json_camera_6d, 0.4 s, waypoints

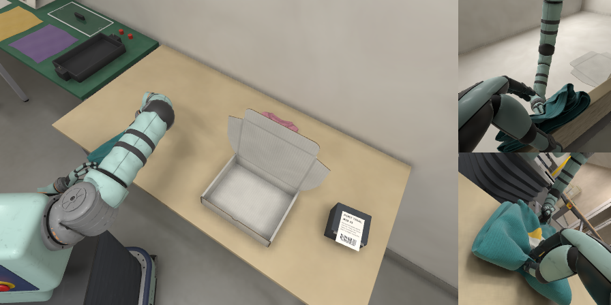R -390 -37 1110, -18 61 77, -79 38 -48, 0, tips 16 37 102, 18 50 106, 3 44 103. L -519 80 1049, 86 -20 47, -26 61 75, 80, tips 12 7 104, 18 -86 105, 3 -86 106. Base. Camera 1745, 5 -55 -84
{"right": {"position": [-0.390, -0.037, 1.110], "rotation": [0.584, 0.695, -0.418, -0.792, 0.376, -0.481], "gripper": 0.000, "thumb": [0.016, 0.037, 0.102], "index": [0.018, 0.050, 0.106], "middle": [0.003, 0.044, 0.103]}, "left": {"position": [-0.519, 0.080, 1.049], "rotation": [0.434, 0.766, -0.475, -0.262, 0.612, 0.746], "gripper": 0.080, "thumb": [0.012, 0.007, 0.104], "index": [0.018, -0.086, 0.105], "middle": [0.003, -0.086, 0.106]}, "base": [0.000, 0.000, 0.000]}

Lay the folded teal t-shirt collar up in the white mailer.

{"right": {"position": [-0.390, -0.037, 1.110], "rotation": [0.584, 0.696, -0.418, -0.792, 0.376, -0.481], "gripper": 0.000, "thumb": [0.017, 0.063, 0.087], "index": [0.016, 0.027, 0.094], "middle": [0.004, 0.038, 0.100]}, "left": {"position": [-0.508, 0.076, 1.059], "rotation": [0.434, 0.765, -0.476, -0.234, 0.606, 0.760], "gripper": 0.080, "thumb": [0.012, 0.007, 0.105], "index": [0.018, -0.086, 0.106], "middle": [0.003, -0.086, 0.106]}, "base": [0.000, 0.000, 0.000]}
